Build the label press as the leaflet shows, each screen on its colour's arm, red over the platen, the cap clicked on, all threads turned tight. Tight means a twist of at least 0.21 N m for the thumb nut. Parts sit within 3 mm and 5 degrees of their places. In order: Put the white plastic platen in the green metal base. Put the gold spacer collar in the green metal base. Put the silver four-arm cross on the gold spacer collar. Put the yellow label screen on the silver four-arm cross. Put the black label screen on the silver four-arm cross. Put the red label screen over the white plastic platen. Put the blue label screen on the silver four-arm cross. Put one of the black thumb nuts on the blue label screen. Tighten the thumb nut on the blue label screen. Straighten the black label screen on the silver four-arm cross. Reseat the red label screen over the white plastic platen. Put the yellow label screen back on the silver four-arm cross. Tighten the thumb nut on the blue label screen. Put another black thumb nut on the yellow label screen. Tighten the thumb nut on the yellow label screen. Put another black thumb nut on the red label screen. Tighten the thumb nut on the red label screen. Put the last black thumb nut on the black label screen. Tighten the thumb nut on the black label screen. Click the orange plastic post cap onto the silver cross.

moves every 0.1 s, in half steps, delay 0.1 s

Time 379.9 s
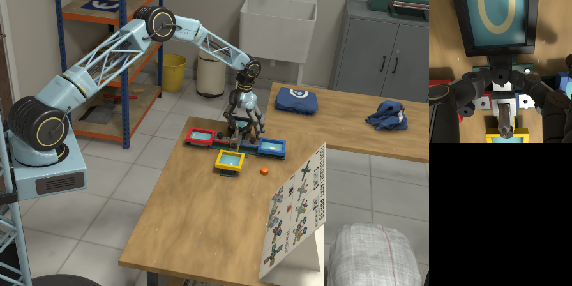C532 R542766718496600502593504464020t500477676i530596676m500521677r470595676e458643664

Rt500515494
hold
R500500500500498500500t500508498m500489497
R500500500500496500500t500500501m500499500
R500500500500494500500t500499500m500501500
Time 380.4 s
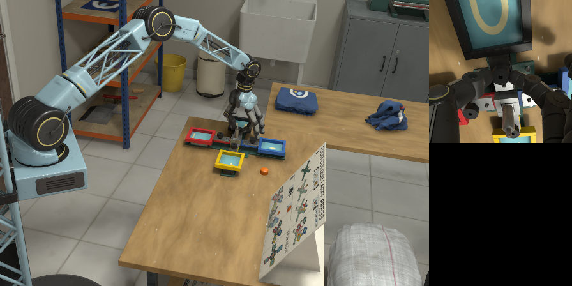C532 R542766718497600502592504460021t500477676i530595676m500521677r470595676e457642664

R500500500500494500500
R500500500500492500500t500499499m500500499
R500500500500486500500m500500499
R500498500500466500500t500496500m500503500
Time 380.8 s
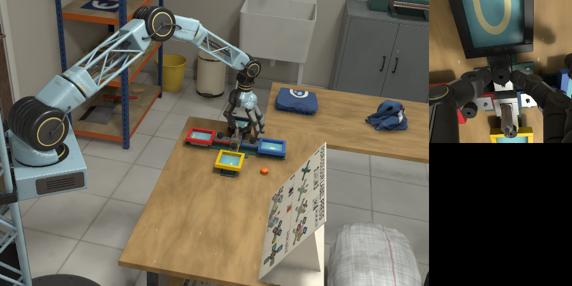C532 R542766718496600502593504464025t500475676i530595676m500523678r470595676e457642664

R502496499500434500500m500503500
R500494500500412500500m500503500
R500494500500404500500i500506497m500501500r500506497
R500496500498404501500t500499500i500516491r500516491
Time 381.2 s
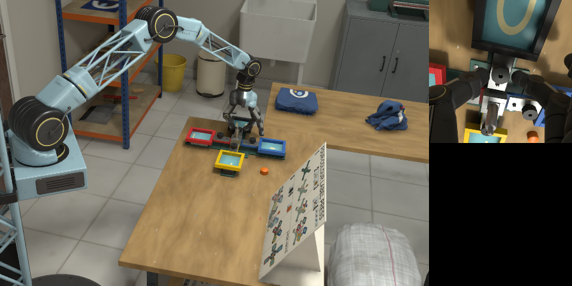C532 R542765719496600500600504506031t500472676i530595676m500526677r470595676e460642661

R500498500498404501500t500499500i500517491r500520488e512500487
R500500500500404500500i500516490m500500501r500519487
R498500501500402500500t500499500i500514490m500501501r500515490
R500498500500402500500i500511491r500508494
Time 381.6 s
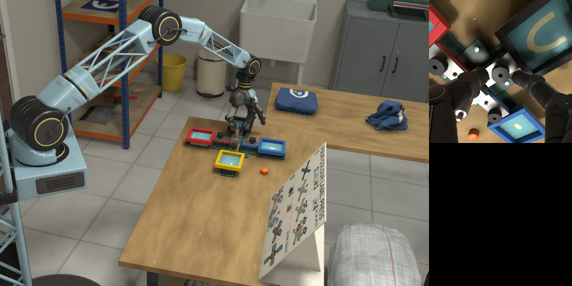C532 R542765719497600498572504569033t500471676i530612667m500527678r470614665e463641658

R500500500498404501500i500508493r500506496
R497500500498404501500
R497502500500404500500
R500502500500404500500i500501499
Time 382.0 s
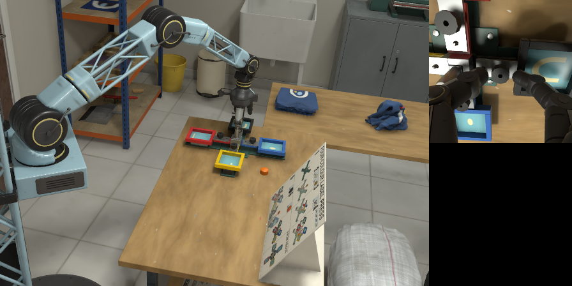C532 R542765719500600496509504599034t500470676i530623658m500528678r470624657e467641653

R500504500500404500500
R500506500500412500500i500501500
R499504498500448500500
R500500500500482500500
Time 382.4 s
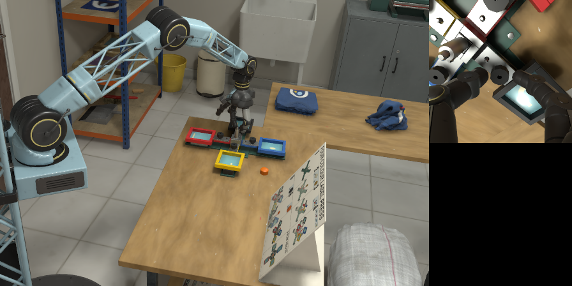C532 R542766719502600497444504583034t500470676i530625657m500528678r470624657e470640648

hold
R500498500
R500498497501492502500t500502500m500497500
R499500498501458502500t500505500m500494500
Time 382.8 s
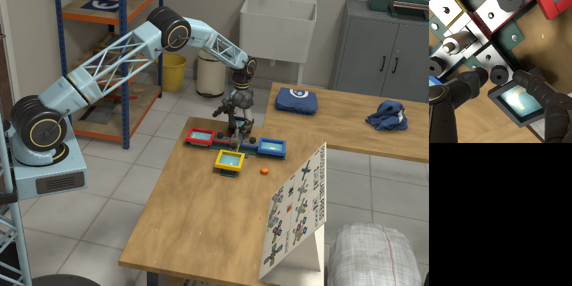C532 R542766719503600497437504578034t500470676i530625657m500528678r470624657e471640647

R500502500500426500500t500505500
R500500500500432500500t500505500m500495500
R500500500500466500500t500507498i500499501m500489497r500498502
R500500500500494500500t500514495i500495504m500479492r500494505
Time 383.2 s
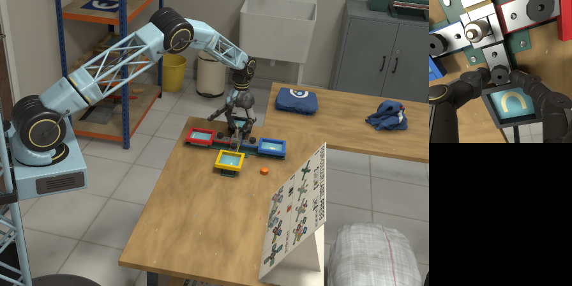C532 R542765719503600498412504548025t500474676i530625657m500522678r470624657e474640643

R500500500500504500500t500516494i500491507m500477490r500493506
R500500500500510500500t500513495i500492506m500481492r500492506
R500500500500514500500t500514495i500492506r500492506
R500498500500534500500t500513496i500492506m500482493r500492506
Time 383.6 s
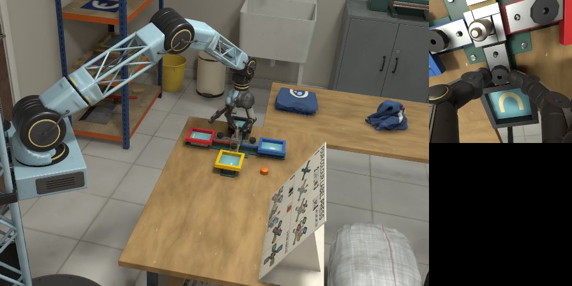C532 R542766719503600498412504547020t500476676i530617663m500519678r470618663e474641643

R500498500500566500500t500512496i500492505m500483493r500492505
R500500500500590500500i500492505r500492505
R500498500500598500500i500492505m500483494r500492505
R500498500500598500500i500492505m500484494r500492505
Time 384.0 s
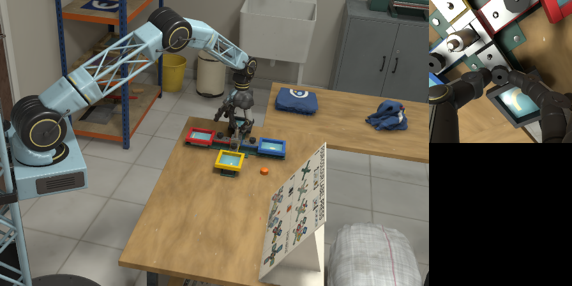C532 R542766719502600497439503579020t500476676i530608670m500520678r470607670e471641647

R500500500499598498500t500511496i500492504r500493504
R500500500499598498500r500496502
R499500498500598500500i500496502m500484494
R499500498500598500500i500496502r500498500
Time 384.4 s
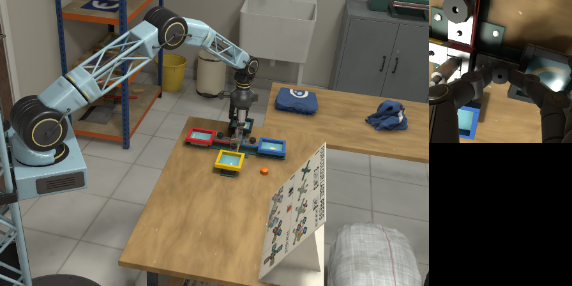C532 R542766719500600496506504600021t500476676i530598675m500520678r470599675e467641653

R499500498500598500500t500510497i500497501r500498501
R497500500500598500500r500497501
R499500498502596499500
R499500498502596499500e477500525
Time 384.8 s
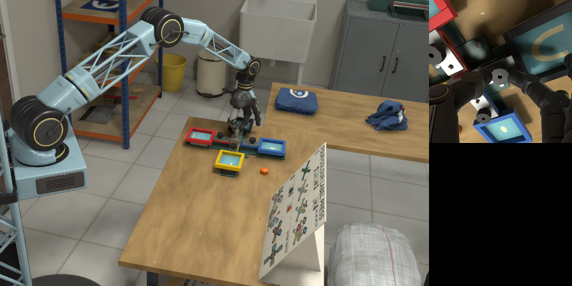C532 R542766719497600497570504571021t500476676i530594676m500520678r470597675e464642657

R497500500500598500500
R497500500500598500500
R497500500500598500500
R499500498500596500500m500485495r500499500
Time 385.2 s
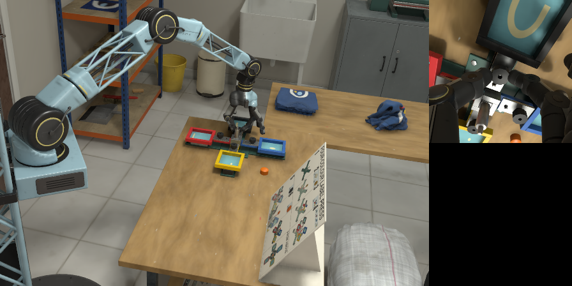C532 R542766718496600500600504508021t500476676i530594676m500520678r470595676e460643662

R498500501500568500500
R500500500500530500500t500509497
hold
R500500500500500500500m500486495
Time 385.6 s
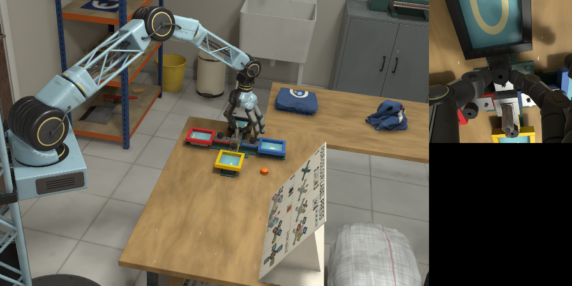C532 R542766718497600501592504460021t500477676i530595676m500520678r470594676e457643665

Rt500508498m500487496
R500500500500498500500t500503499m500494498
R500500500500496500500t500499500m500499500
R498500501500490500500m500501500
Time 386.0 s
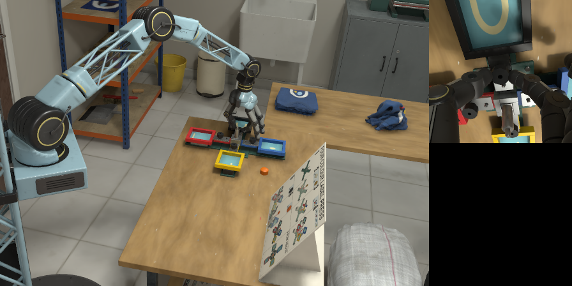C532 R542766718497600501592504461022t500476676i530595676m500521678r470594676e457643665

R498500501500482500500
R500498500500456500500t500499500m500501500
R500492500500426500500t500498500m500501500
R500490500501408502500t500494500i500506497m500505500r500506497
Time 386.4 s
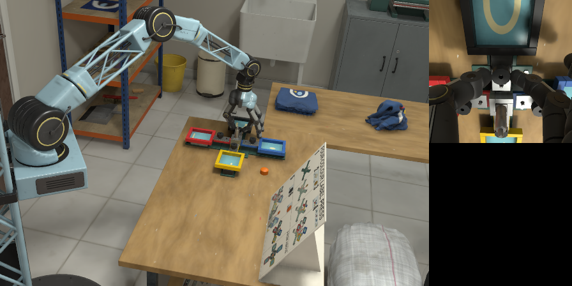C532 R542766719497600500599503484026t500475676i530595676m500524679r470594676e458643664

R500494500500404500500t500494500i500517491m500505499r500515492
R500500500500404500500t500497500i500520489r500517491
R500508500502404499500i500519488m500501500r500520488
R500512500503406495500i500514490r500516489
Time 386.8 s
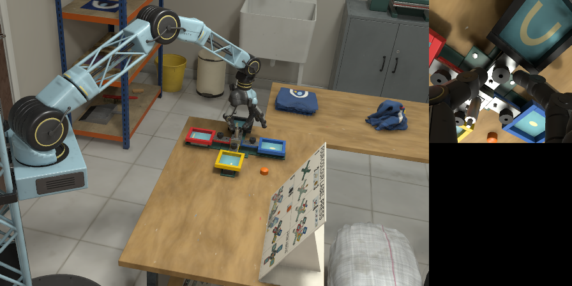C532 R542765719497600499586503551035t500470676i530612667m500528678r470610668e462641659

R499510498503436495500i500509492m500499500r500511491
R500502500502472499500i500505495
R500500500i500502498r500504496
Ri500503497
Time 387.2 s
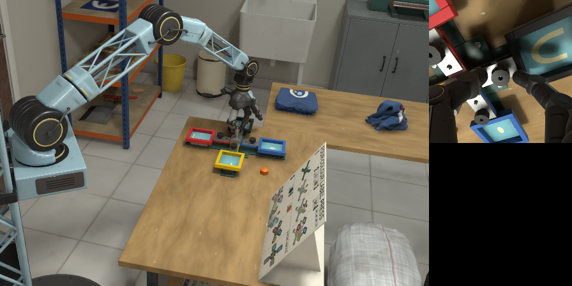C532 R542766719500600500560500580035t500470676i530620661m500528678r470620661e464640656

Rt500501500i500505495m500499500r500505496
Rt500505500m500496500
Rt500508500m500492500
Rt500505500m500495500
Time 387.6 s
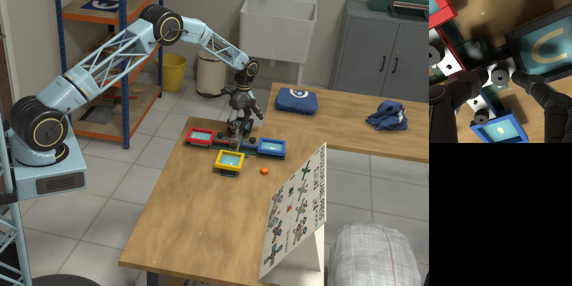C532 R542766719500600500561500580030t500472676i530620662m500525678r470624658e464640656

Rt500505500m500495500
R500500500t500509497i500504496m500487495r500499501
Rt500520491i500501499m500470486r500495504
Rt500530485i500497502m500456475r500493506
Rt500530485i500495504m500456475r500493506
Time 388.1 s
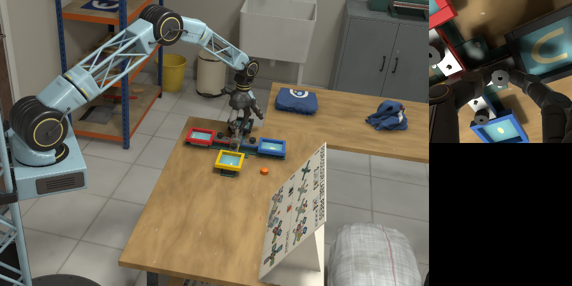C532 R542766719500600500561500580021t500476676i530618662m500521677r470623658e464640656

Rt500530486i500495504m500456475r500492506
R500500500502504499500i500497502r500492506
R500500500502532499500i500497502r500492506
R500500500500570500500r500492505
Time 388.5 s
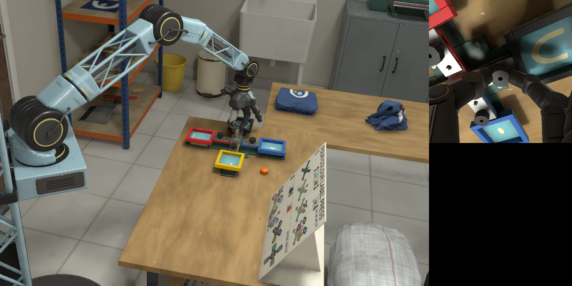C532 R542767719500600500561500579019t500477675i530611669m500520677r470613666e464640655

R500500500500592500500i500497502
R500500500500596500500
R502500499500596500500r500495503
R499500498500596500500r500494503e473508533
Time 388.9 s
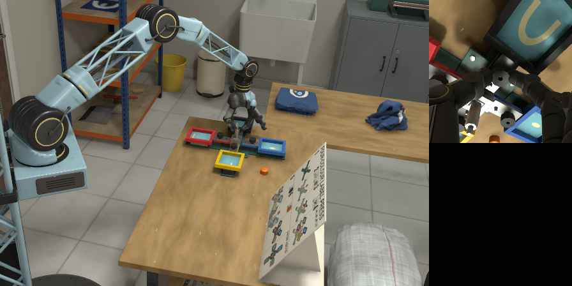C532 R542767719500600500595500532019t500477675i530607671m500520677r470605671e460640660

R499500498500598500500
R497500500500582500500
R499500498500546500500r500496502
hold
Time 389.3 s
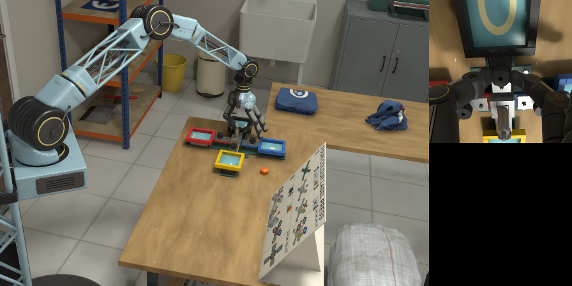C532 R542767719500600500594500466020t500478675i530607671m500520677r470599674e455642666

hold
R499500498500498500500t500525489m500461480
R500500500500496500500t500511496m500482494r500500499
R500500500498496501500t500499500m500499500r500501499
